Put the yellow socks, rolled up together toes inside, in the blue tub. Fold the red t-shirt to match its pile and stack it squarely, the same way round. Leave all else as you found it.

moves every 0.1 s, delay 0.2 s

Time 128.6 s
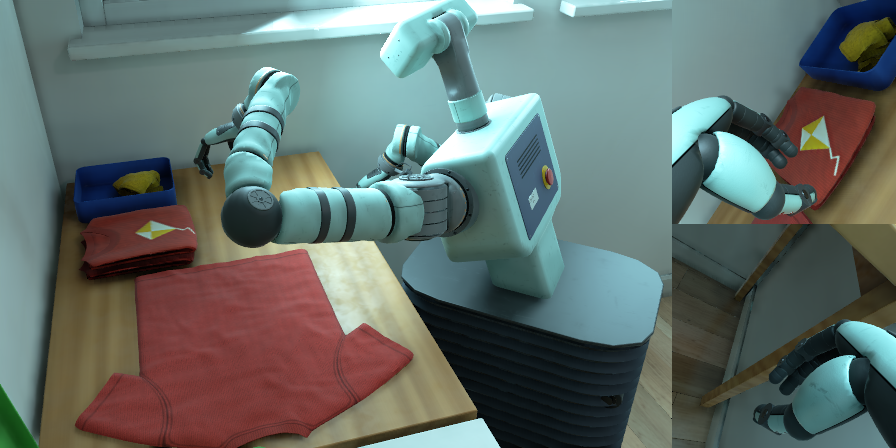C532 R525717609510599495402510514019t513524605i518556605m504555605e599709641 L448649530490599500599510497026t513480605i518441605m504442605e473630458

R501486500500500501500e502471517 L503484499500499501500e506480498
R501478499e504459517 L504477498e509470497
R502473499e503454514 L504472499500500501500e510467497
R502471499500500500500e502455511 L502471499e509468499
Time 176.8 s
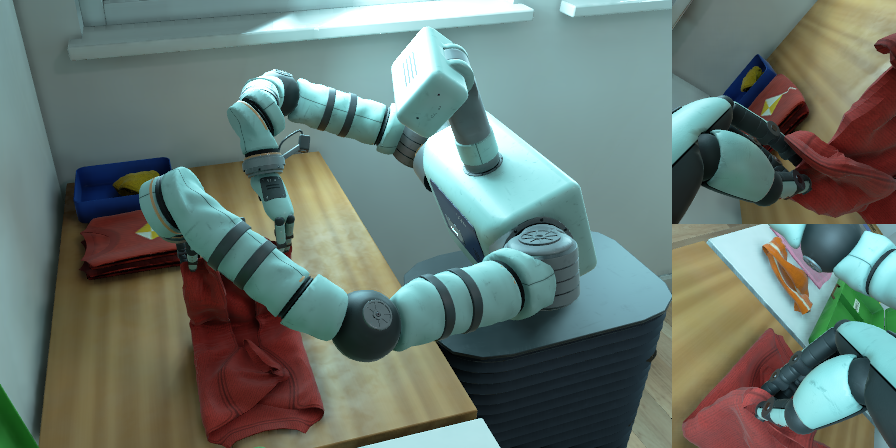C532 R482649467499600503529504404003t513527605i518542605m505543605e475621558 L448649457498600508529508405002t513471605i520456605m502457606e514641411

R508501475502500501500 L507501474503500501500
R510503469503500501500 L508503467504500501500
R510503470503500501500 L508504468504500501500
R509505473503500501500 L508505472503500501500
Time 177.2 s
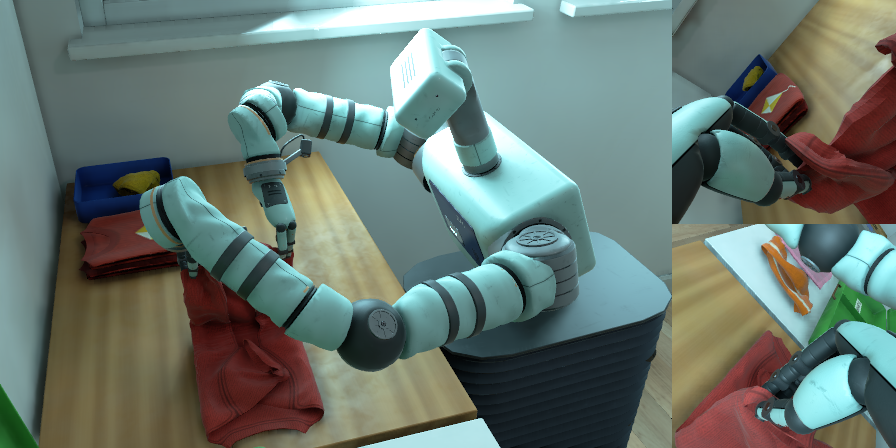C532 R484650462499600505529505405003t513527605i518542605m505543605e475623551 L449650452497599510529511405002t513471605i520456605m502457606e516643407

R508506476502500501500 L507506475503500501500i496512494e511506487
R507508478502500501500 L507507477503500501500
R507509479502500501500 L507509478503500501500
R507512480502500501500 L507512479503500501500i499513494
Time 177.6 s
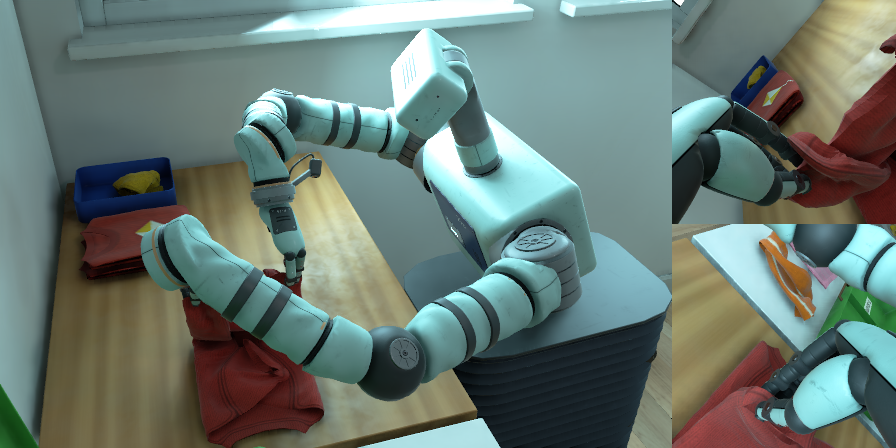C532 R487653448497599511529511405003t513527605i518542605m505543605e479622535 L452653438495598517529518406002t512471605i518455605m502457606e523647398

R506513481502500501500 L506513481504500501500
R506514483502501501500 L506513482504500501500
R506514484 L506514484503500501500
R506514485501500501500 L505515485502500501500
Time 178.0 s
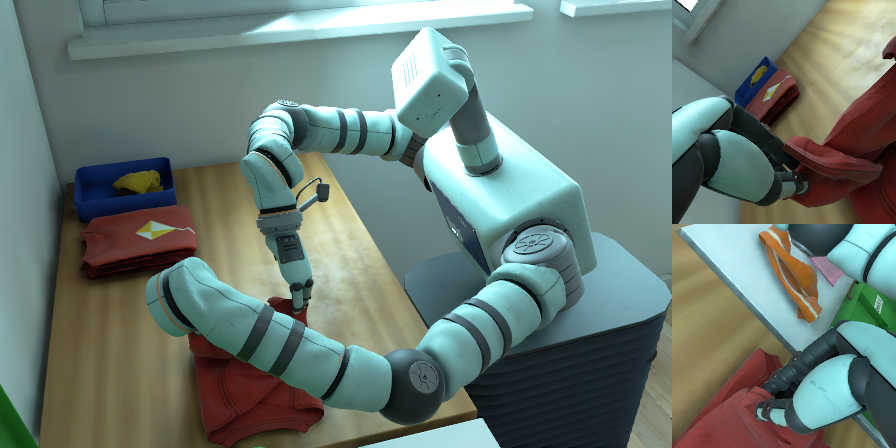C532 R490658440497599514529515405003t513527605i518542605m505543605e481624527 L455658429493597522528523407001t512470605i515455605m502458606e527651394

R505514487 L505515486502500500500
R505514488501500501500 L505513488502500500500
R505513488501500501500 L504513489502500501500
R504512489501500501500 L504512489502500501500
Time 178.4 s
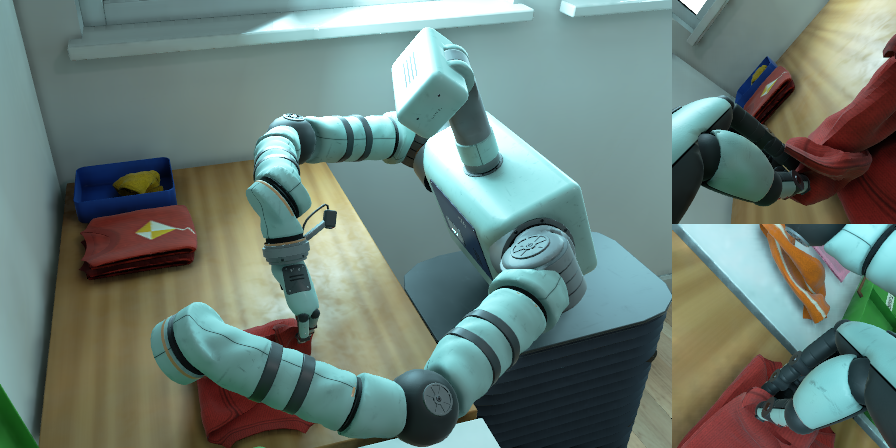C532 R492665433496599517529517406003t513527605i518542605m505543605e485627519 L457665422492596526528527408001t512470605i514455605m502458606e531656391

R504512490501500501500 L504512489502500500500
R504513491 L504513490502500500500
R504513491 L504513491501500501500
R504512492501500500500 L504512491501500501500
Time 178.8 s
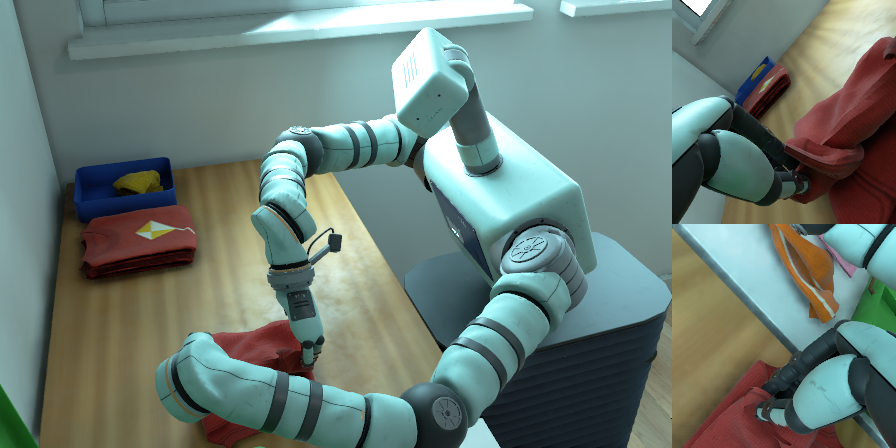C532 R493671427495598519528520406003t513527605i518542605m505542605e488631513 L458671416492595529528531409001t512470605i514455605m502458606e534660389

R504512493 L504511492
R504512493500500501500 L503512493501500500500
R503511495 L502511494
R502506498 L502507497
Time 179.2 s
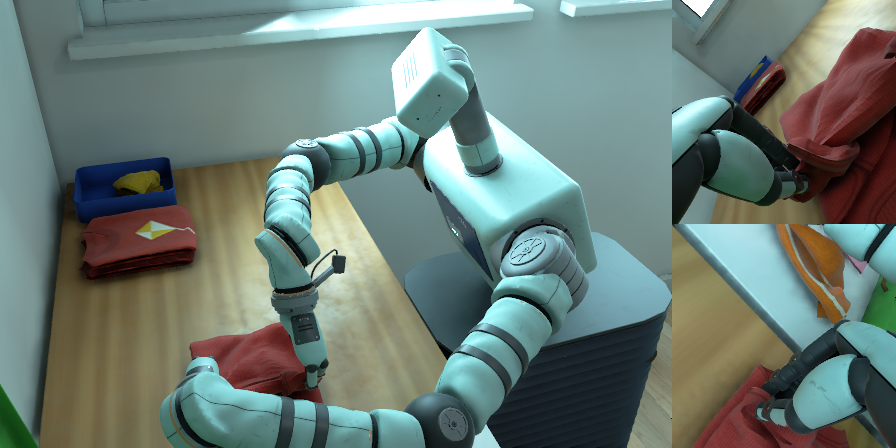C532 R495678423495598520528521406003t513527605i518542605m505542605e491634508 L459678412491594532527533410001t512470605i514455605m502458606e536663389

hold
hold
hold
hold
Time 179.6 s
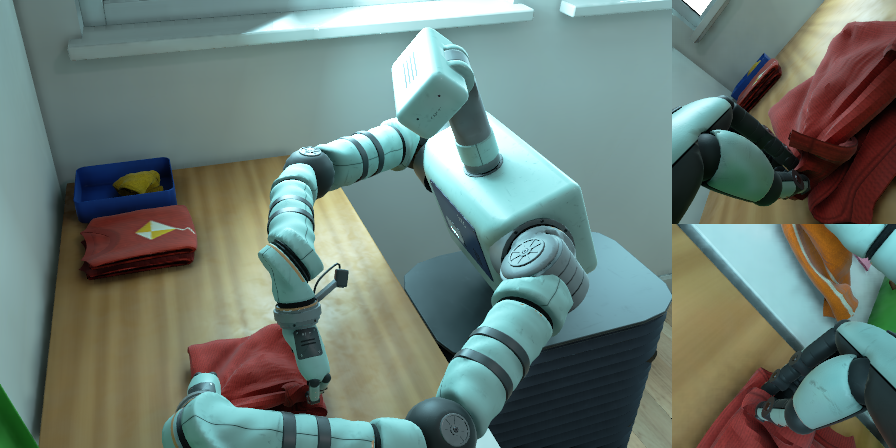C532 R495681421494598520528521406003t513527605i518542605m505542605e493636507 L460681410491594532527534410001t512470605i514455605m502458606e537665389

hold
R501499502 L501498502
R500499503 L500498503
hold
R501498502
L501498502501500501500
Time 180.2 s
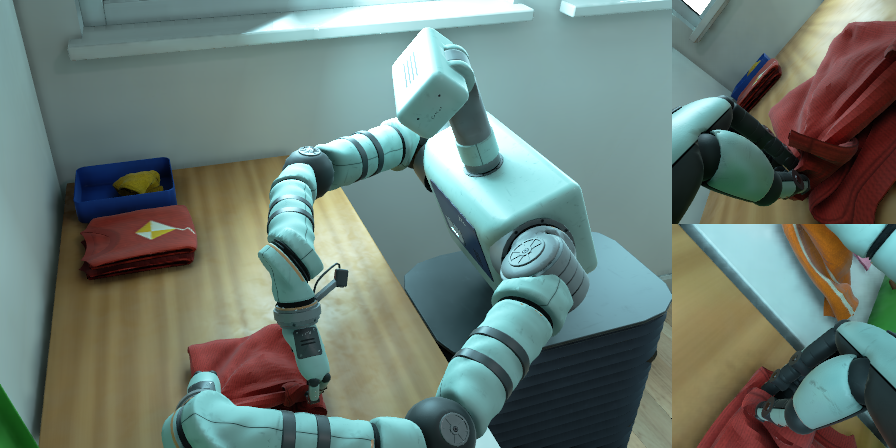C532 R495681421494598520528521406003t513527605i518542605m505542605e492637507 L460681411491594532527533410001t512470605i514455605m502458606e536665389

hold
L501498501
hold
Rt502523492i498488495m499494497 L501498501498499499500t503478491i502512495m502507496
R501499501498500499500t501514495i499497498m499501499 L501498501495499498500t502488495i503504497m502500498
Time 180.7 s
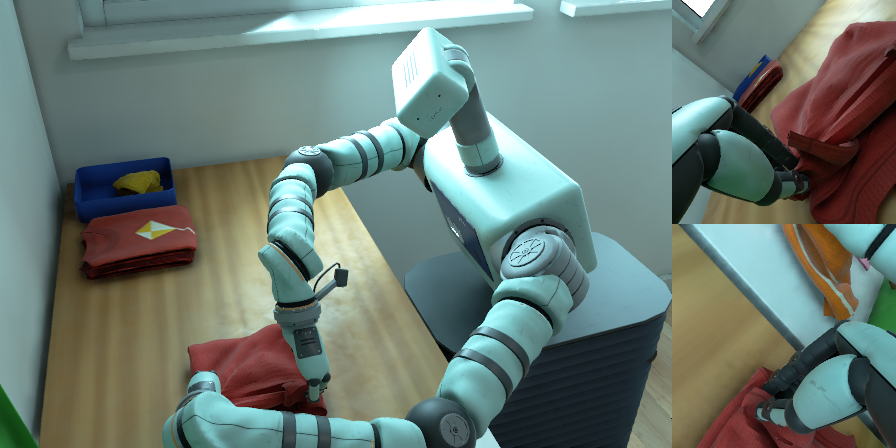C532 R495681421494598520528521406003t513527605i518542605m505542605e492637507 L459681411490594533527535410001t512470605i514455605m502458606e536665389

R502499501497500499500t500502499i500510501m499509500 L501498501493500498500t501501499i502494500m501491500
R502499501496500499500t500497499i497511500m500512500 L502499501493500498500t500507499i502490500m501488499
R501499500496500499500t501495500i499516500m500511500 L502499500493500498500t499508500i501489501m501488500
R502499499497500499500t500495500i499513498 L502499499493500498500t499507500m501493500
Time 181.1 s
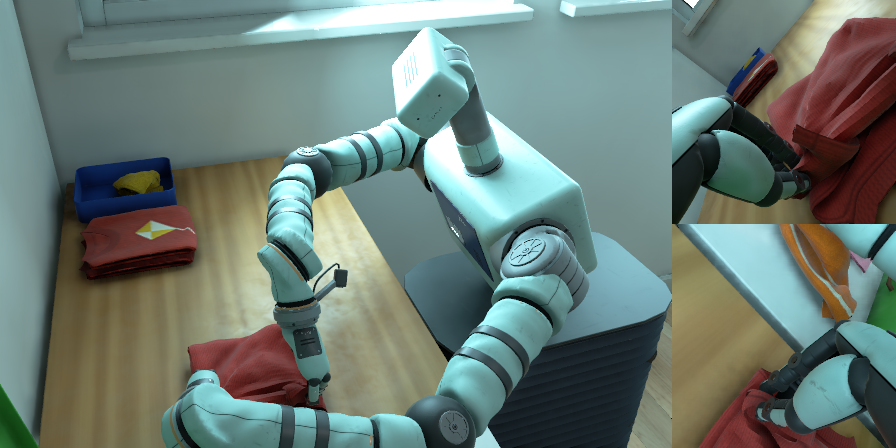C532 R496681421495598518529518406004t512527605i519542605m504546605e491637508 L459682410492596527528528408003t513470605i517453605m503454605e536664389

R502499498497500499500i500507499m500502500 L502499498493500499500t500503500i500497500m500497500
R502499498497500499500 L502498498494500499500
R502499498497500499500 L502498498495500498500i500501500m500501500
R502499497496500499500 L502499497495500498500
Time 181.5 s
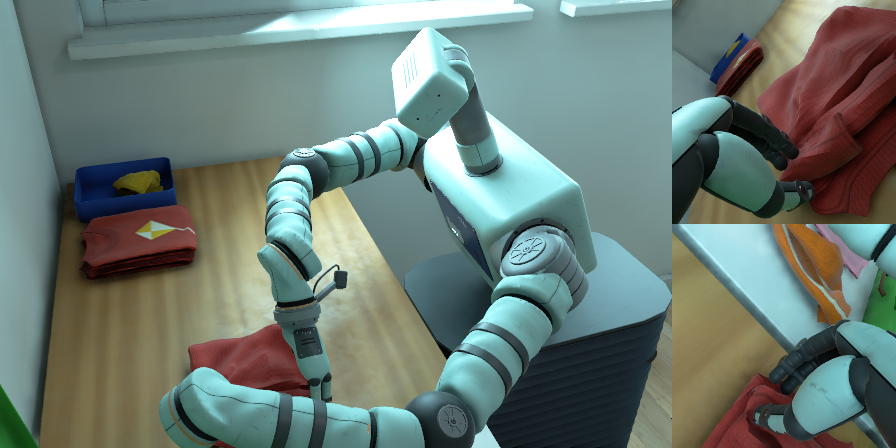C532 R496682420497599513529513405021t513523605i518557605m504556605e490639509 L460682409495598517529518406021t512477604i518443605m504444605e536662388

R503499495496500499500 L503499495495500499500
R503499494497500499500 L503499494495500499500t500499500
R504499493497500500500i500499501 L504498493495500499500
R504499492496500500500 L504498492496500499500
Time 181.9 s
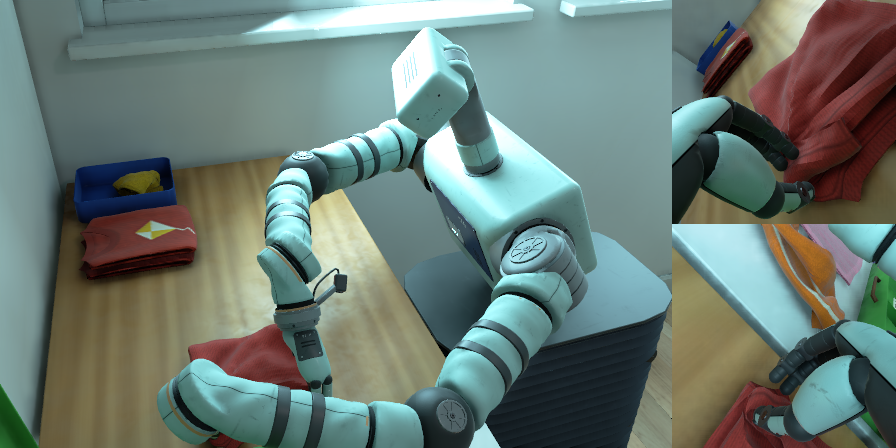C532 R497682417499600507529507405021t512523605i518556605m504556605e491641508 L461682406497600509529509405021t513478604i518444605m504444605e535660388

R504499491496500499500 L504498491496500499500
R504499491497500499500 L504499491496500499500
R503499493 L504499491497500499500
R503498496499500500500 L504498492
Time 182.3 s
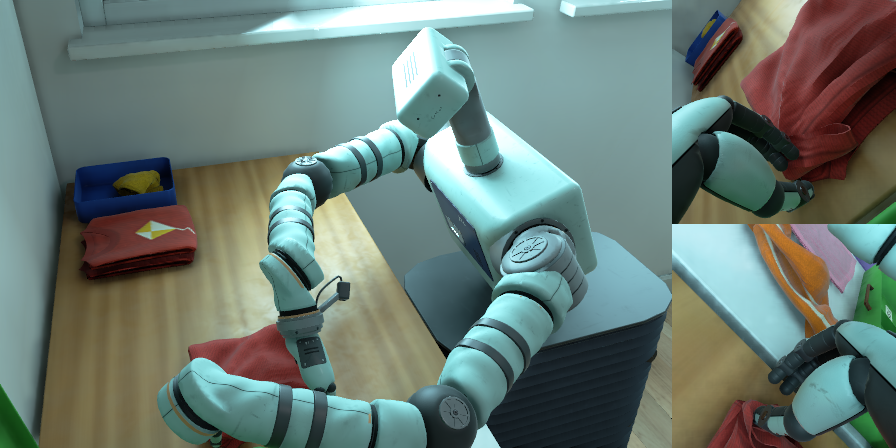C532 R498682413500600502529502404021t512522605i518555606m504556605e493642506 L462682402499600502529503404020t513477604i518444605m504444605e536658387

L503498495499500500500
R501498501499500500500 L502498498
hold
hold
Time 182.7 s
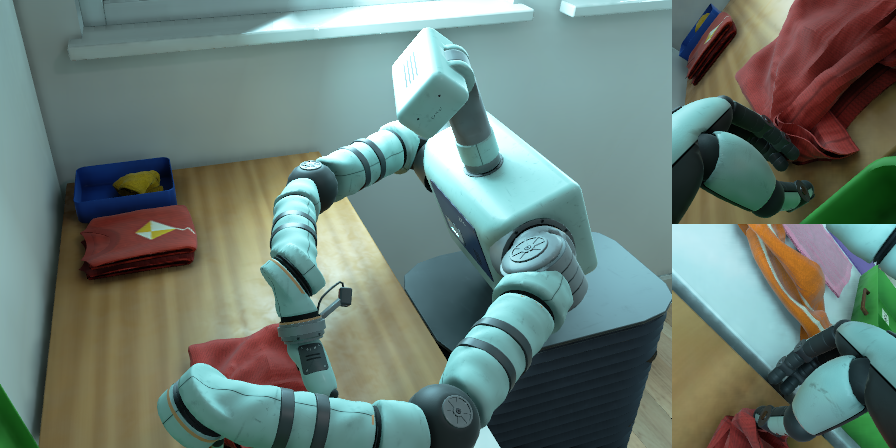C532 R499682410500600501529501404021t512522605i518555606m504556605e494642505 L463683398500600500529500404020t513477604i518444605m504444605e536657387

hold
R501490503499500500500 L502490501
R501483504498500500500 L502482501
R501480504498500500500 L502479502
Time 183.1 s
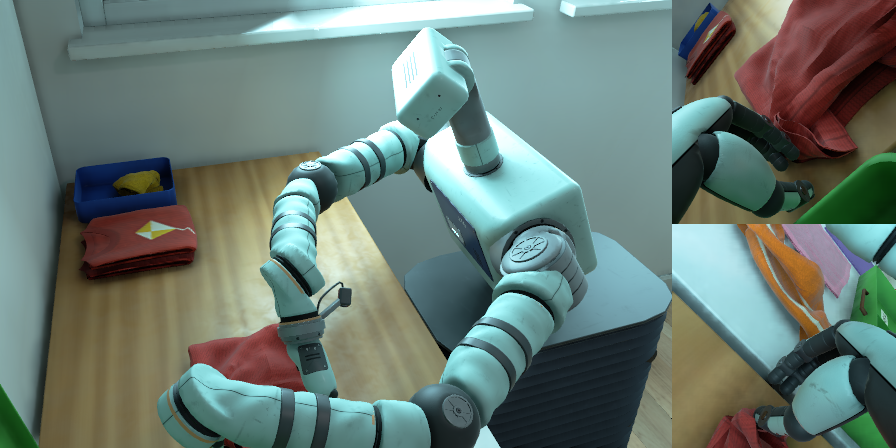C532 R499682410500600501529500404021t512522605i518555606m504556605e494643505 L463682398500600500529500404020t513477604i518444605m504444605e537657387

R501481504498500499500 L502481502
R500484505498500499500 L502484502
R499486505 L502488502
R500488505499501500500 L503492502
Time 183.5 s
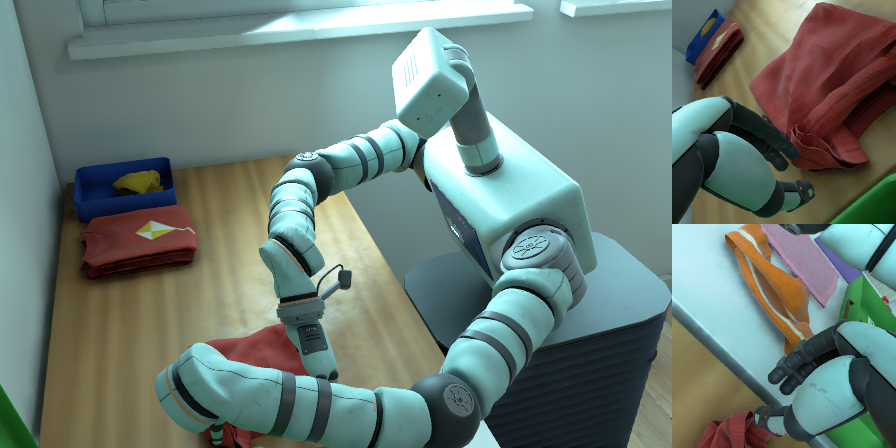C532 R499674411501600498529497404021t512522605i518555606m504556605e492639506 L464674398500600500529500404020t513477604i518444605m504444605e536653387

R500490506 L503494502
R500491508500502500500 L503495503
R500491509500503500500 L503495503
R499492510500503500500 L503496503
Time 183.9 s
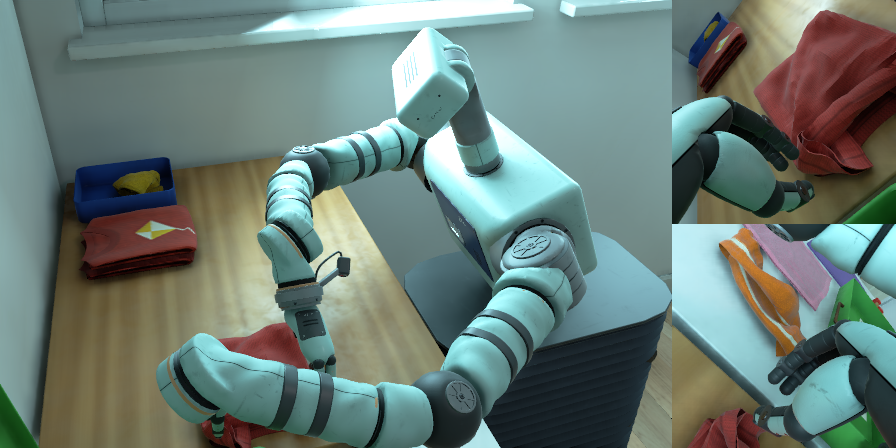C532 R498670413501600496528496404021t512522605i518555606m504556605e491637509 L464672399500600500529500404020t513477604i518444605m504444605e536651386

R499492510500504500500 L504496504
R500492511500505500500 L504496505
R500492513500505500500 L504495505
R499492515500506500500 L504496505
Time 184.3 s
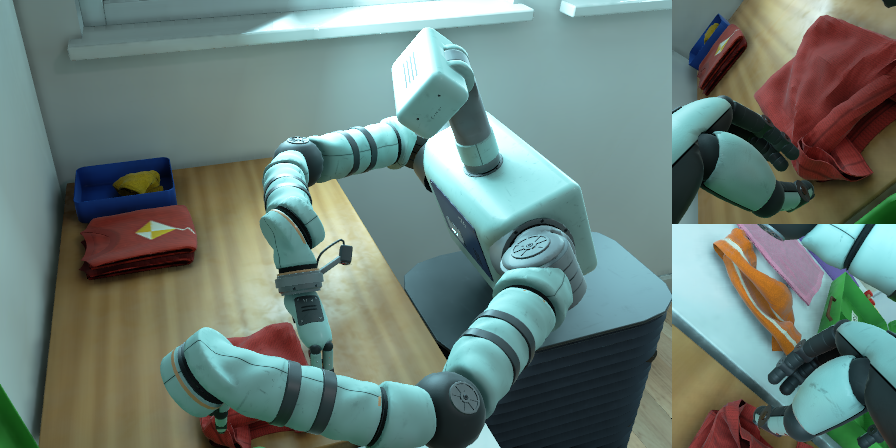C532 R498667418501600496521496402021t512522605i518555606m504556605e487634514 L466671400500600500529500404020t513477604i518444605m504444605e537651385

R499492515500507500500e493489514 L504496506
R499493516500508500500 L504496507
R499493517501509500500 L504496507
R499493518501510500500 L504497507
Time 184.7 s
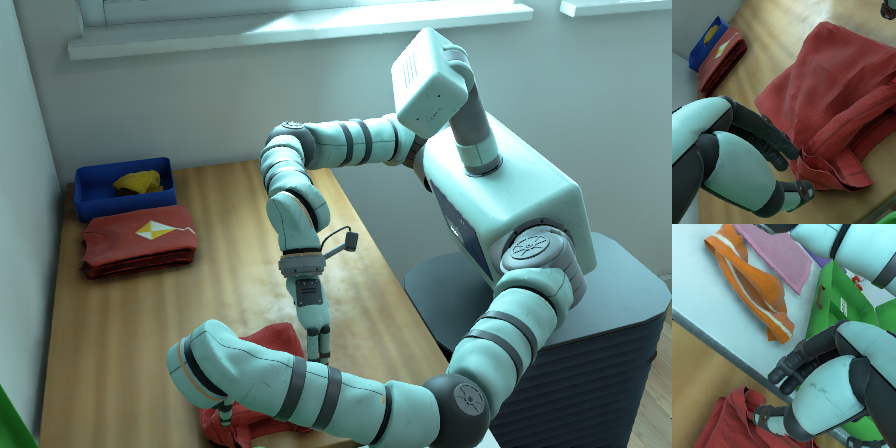C532 R497664424500600496511496401021t512522605i518555606m504556605e483629521 L467670402500600500529500404020t513477604i518444605m504444605e539651384

R499494519500510500500 L504497507
R499494520500510500500 L504497508
R499494521501511500500 L505497508
R498494522501512500500 L505497508
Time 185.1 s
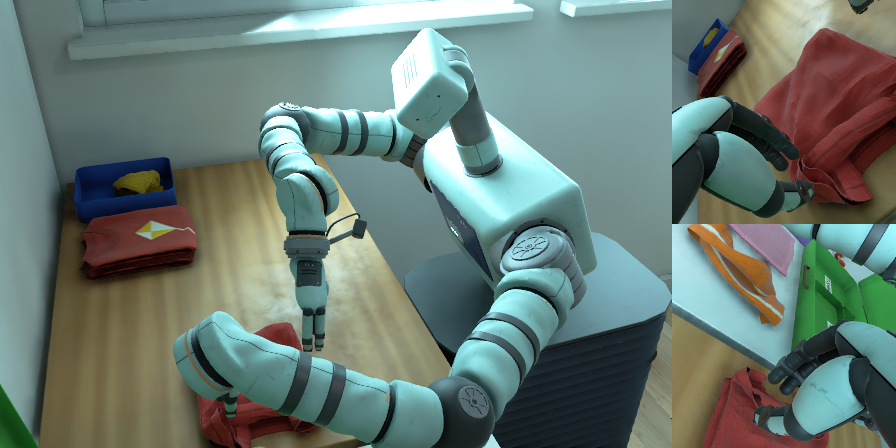C532 R496662430500600496497496400021t512522605i518555606m504556605e482624526 L468669404500600500529500404020t513477604i518444605m504444605e539651384

R498494522501513500500 L505497509
R498495524501513500500 L505497510
R498495525500514499500 L505497509
R499495525500515499500 L505498510
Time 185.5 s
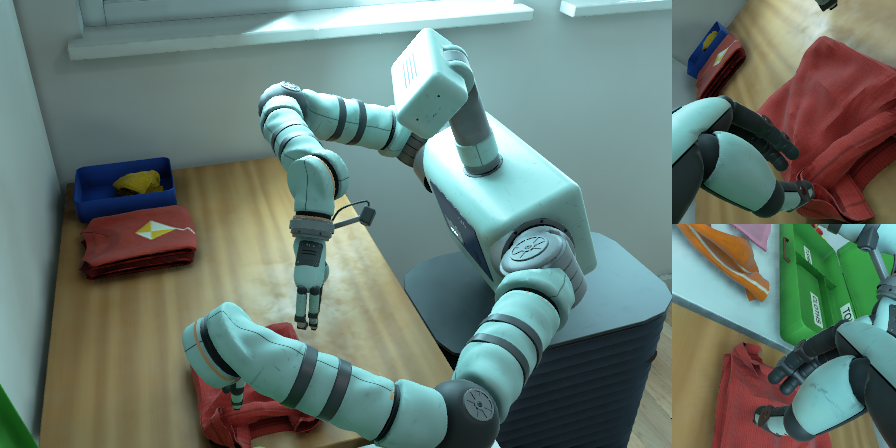C532 R495661440499600497478497402021t512522605i518555606m504556605e481618534 L470668408500600500529500404020t513477604i518444605m504444605e541652383

R498496526501515500500 L505498511
R498496527501516500500 L505498510
R498497528501516500500 L506498510
R498497529501517499500 L506498512
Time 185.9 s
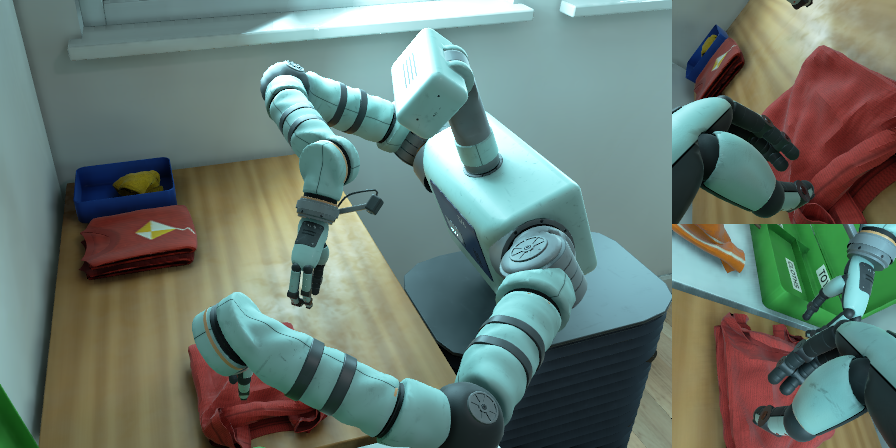C532 R493659451499600498457497410021t512522605i518555606m504556605e481611543 L471668412500600500529500404020t513477604i518444605m504444605e542652382

R498497530502518499500 L506498512
R498498531502518500500 L506498512
R498498529501517500500 L506498511
R499498519501510499500 L504498507
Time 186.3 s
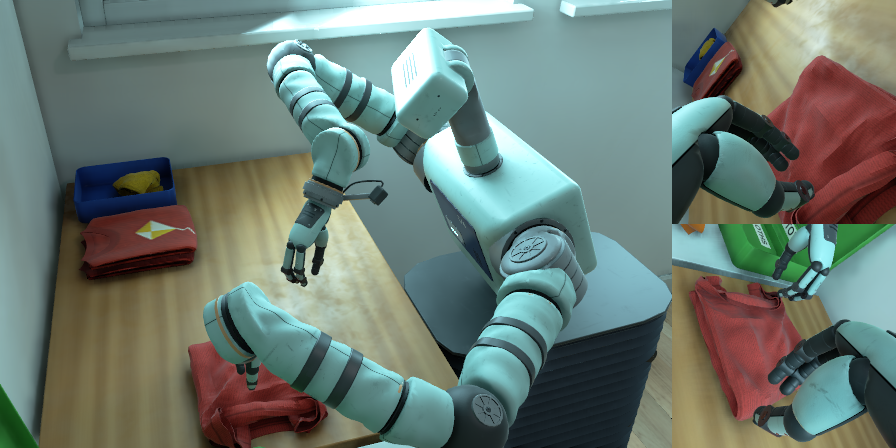C532 R492659463499600499434499424021t512522605i518555606m504556605e484603551 L474668416500600500529500404020t513477604i518444605m504444605e543653382

hold
R500499501500501500500
hold
L501498502
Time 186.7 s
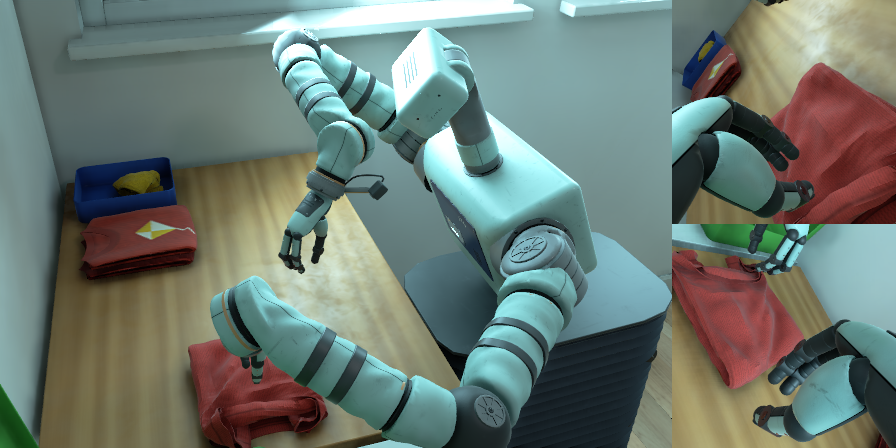C532 R491659470500600500425500433021t512522605i518555606m504556605e486599556 L475668419500600500529500404020t513477604i518444605m504444605e544653381

L501499503498500499500
R501498501 L499503505492500498500
L497508507487500496500
L497509507485500496500
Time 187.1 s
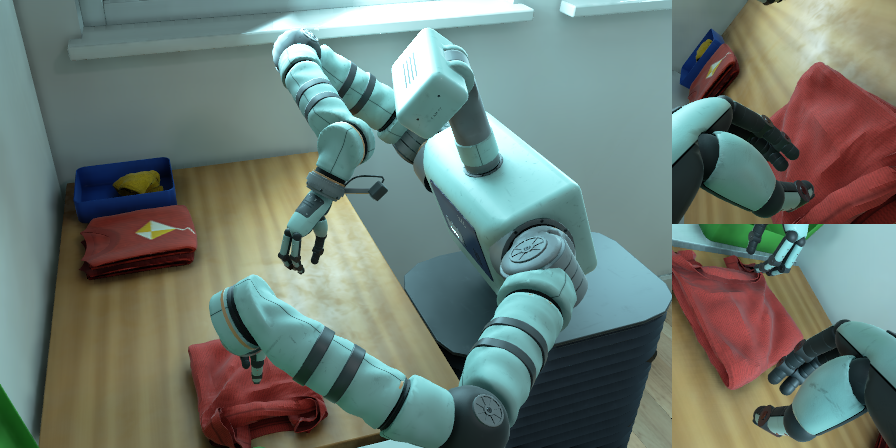C532 R491659470500600500425500434021t512522605i518555606m504556605e486599556 L475669419501600497529497404020t513477604i518444605m504444605e543653382

L498509506485500496500
L500509505488500496500
L500509503490500497500
L500508502493500499500
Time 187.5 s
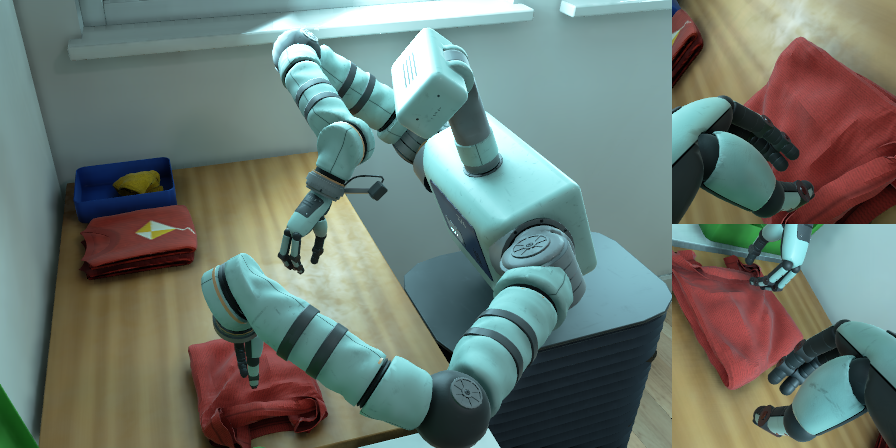C532 R491659470500600500425500434021t512522605i518555606m504556605e486599555 L473673421508597476528475407020t513477604i518444605m504444605e538650385

L500508502496500499500
L502508499
L502508496499500500500
L503507494
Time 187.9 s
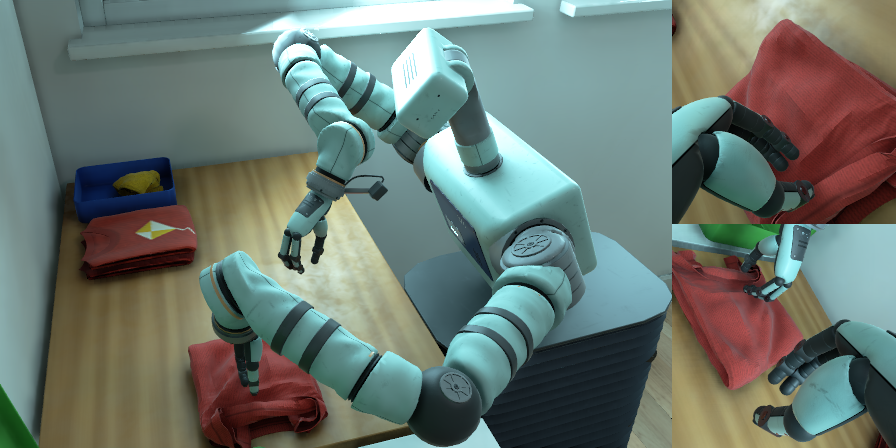C532 R491659470500600500425500434021t512522605i518555606m504556605e486599555 L473678421511594467527466410020t513477604i518444605m504444605e536650386

L504505492
L504501491
L504498491
L504498490
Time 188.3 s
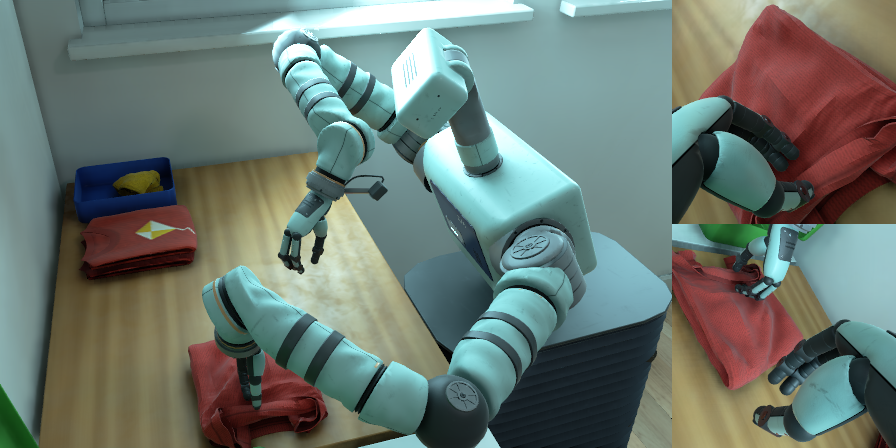C532 R491659470500600500425500434021t512522605i518555606m504556605e486599556 L475681417510594467527466410020t513477604i518444605m504444605e539652384

L504498489
L504498489
L504498489
L505498488
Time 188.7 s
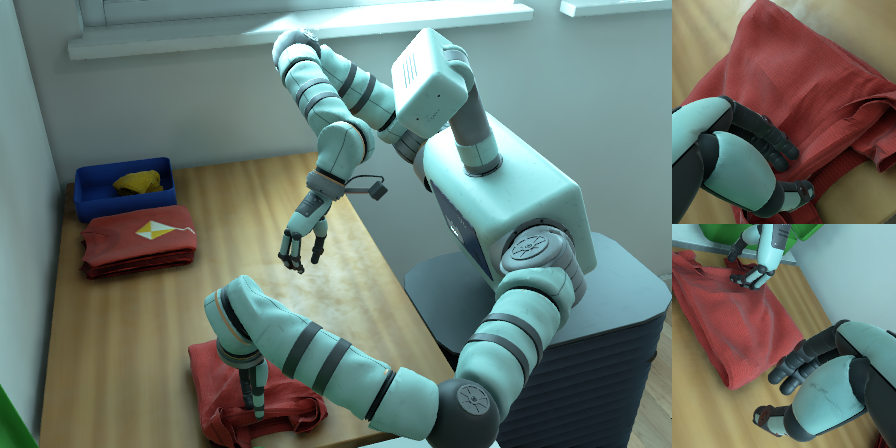C532 R491659470500600500425500434021t512522605i518555606m504556605e486599556 L476681412510594467527466410020t513477604i518444605m504444605e541652383

L505498488
L505498487
L505498486
L505498486
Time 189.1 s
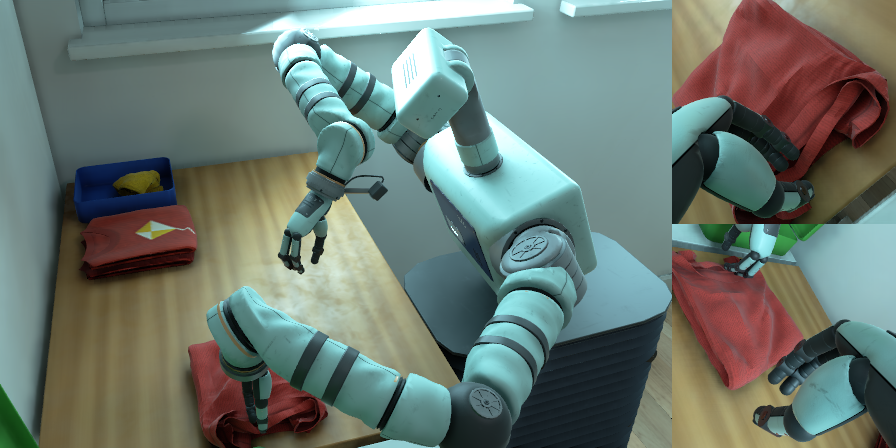C532 R491659470500600500425500434021t512522605i518555606m504556605e486599556 L478681407510594467527466410020t513477604i518444605m504444605e544651381

L505498486
L505499488
L504498491
L503495493501500500500
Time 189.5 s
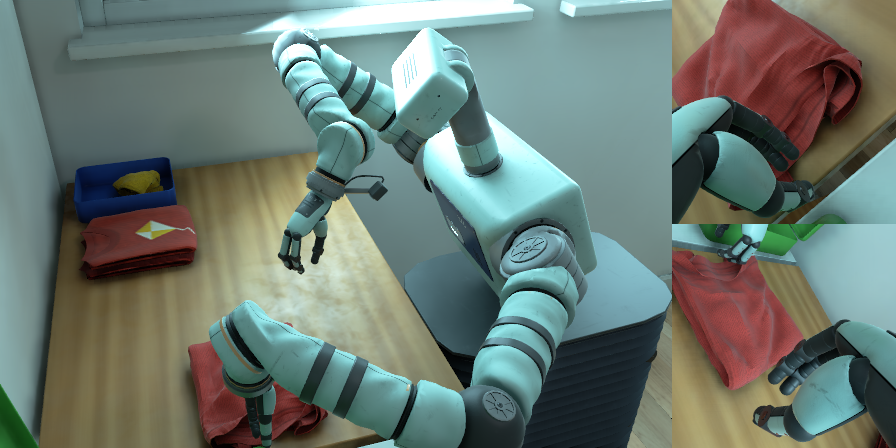C532 R491659470500600500425500434021t512522605i518555606m504556605e486599556 L480681400510594467527466410020t513477604i518444605m504444605e547651380

L503492495501500501500
L502488496502500501500t499503501
L502484496504500501500t499504501
L502481498505500501500t499504501
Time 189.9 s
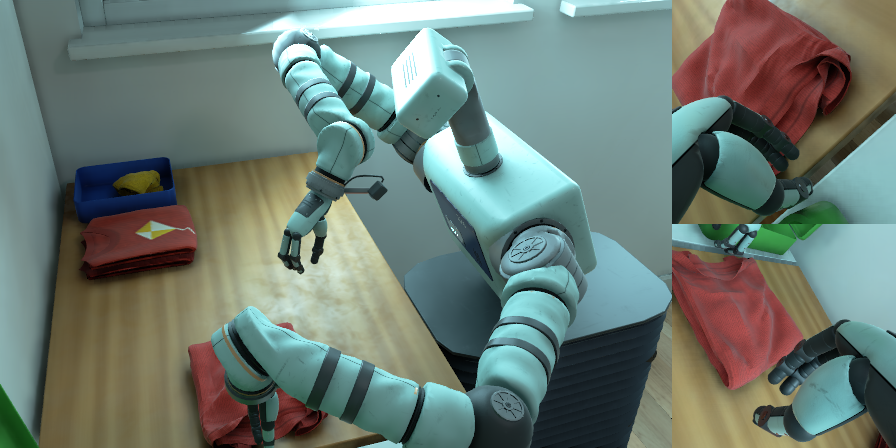C532 R491659470500600500425500434021t512522605i518555606m504556605e486599556 L481678397509595469527468409018t513475604i518444605m504444605e549649378

L502481499504500502500
L501487500503500501500t500504500
L501494501501500500500t500501500
Lt500499500
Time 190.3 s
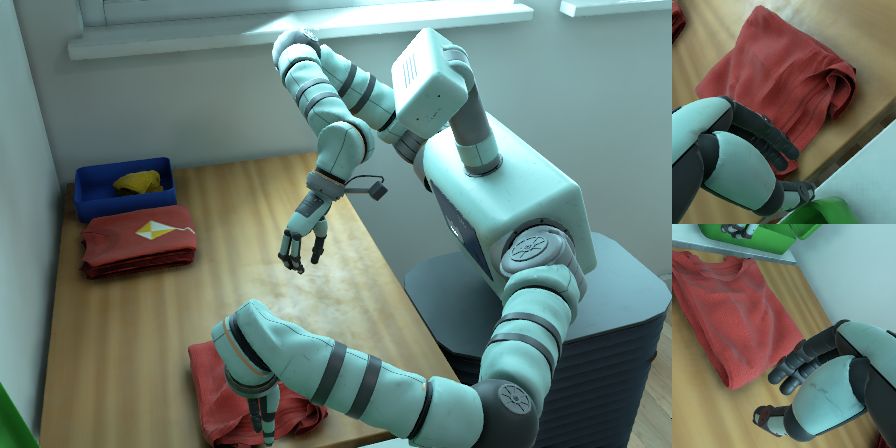C532 R491659470500600500425500434021t512522605i518555606m504556605e486599555 L481672396507596475528474408021t512478605i518444605m504444605e550647378

hold
B500500499
B498503491
B495508476
L501498501 B492514459
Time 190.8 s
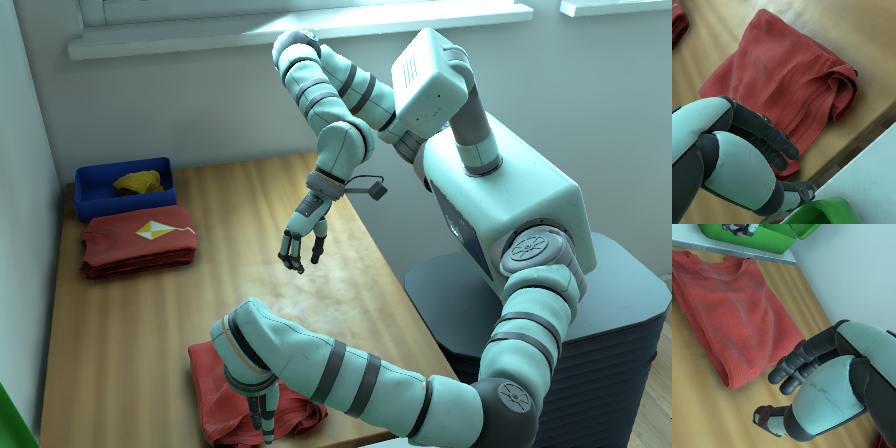C532 R491659470500600500424500434021t512522605i518555606m504556605e487599556 L480672397508597475527474407020t512477605i518444605m504444605e549646378

B490519446
B488522438
B488523435
B488522436
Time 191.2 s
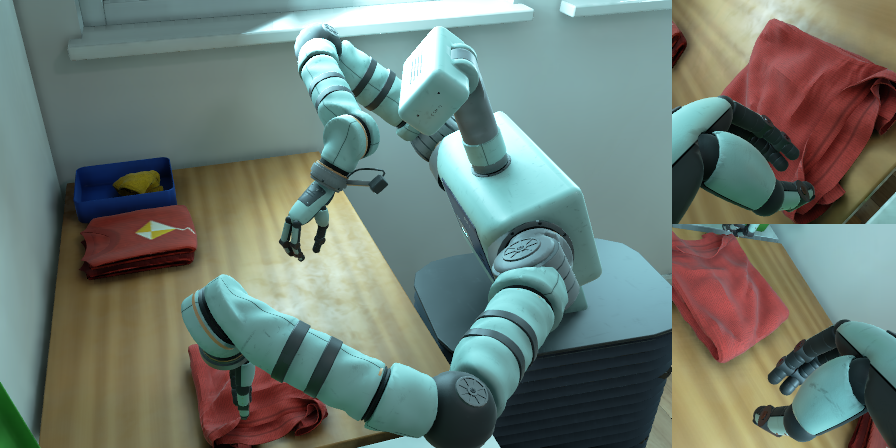C532 R492659480500600499417500445021t512522605i518555606m504556605e496599564 L471672408504597474515474405020t512477605i518444605m504444605e539646380

B489520442
B491516453
B494511468
B497505485
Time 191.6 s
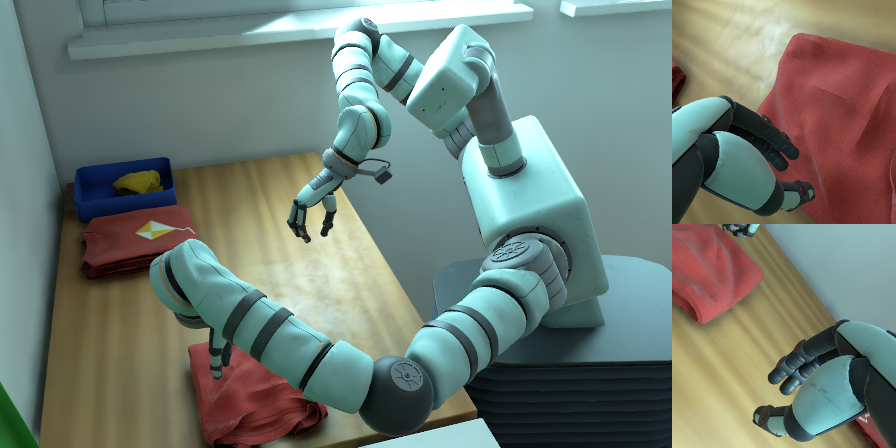C532 R495659493500600500408500461021t512522605i518555606m504556605e515599575 L461672426499597474497474404020t512477605i518444605m504444605e522646387

hold
hold
hold
L502498500
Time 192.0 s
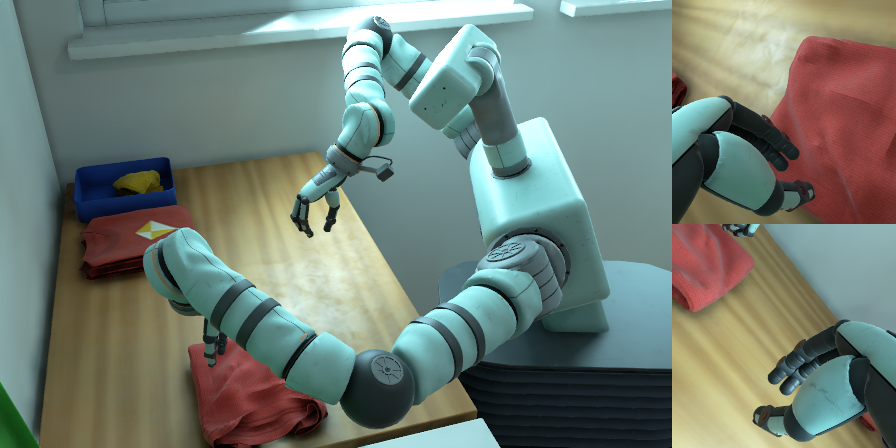C532 R495659496500600500406500465021t512522605i518555606m504556605e521599578 L459672431498597474493474404020t512477605i518444605m504444605e517646389

hold
hold
hold
R497500497500506497500t500499500i500502500m500501500 L499497506498498500500t500501500i500499500m500499500
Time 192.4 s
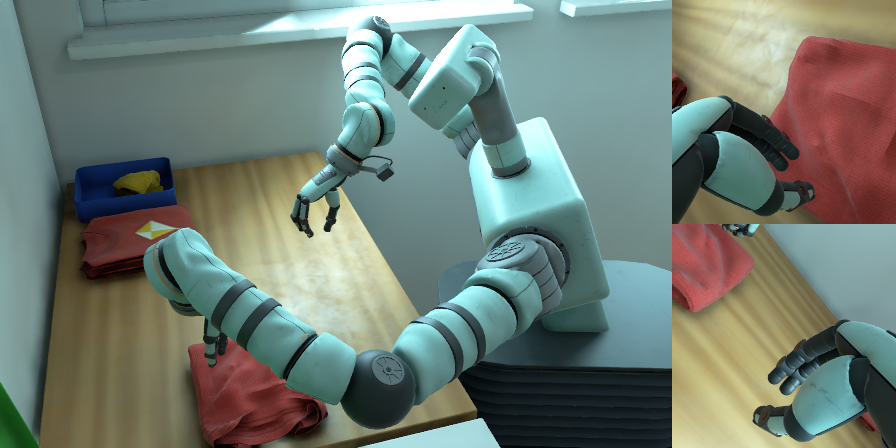C532 R495659495500600500406500465021t512522605i518555606m504556605e521599578 L459672430498597474493474404020t512477605i518444605m504444605e517646389

R494500492500511494500t500494500i500507500m500507500 L496495510497497499500t500507500i500493500m500493500
R492501491500513493500t500488500i500513500m500512500 L495495511496497499500t500512500i500488500m500488500
R492502491499513494500t500487500i500513500m500513500 L496496511496496499500t500514500i500487500m500486500
R493501491499513494500 L496495511496496500500
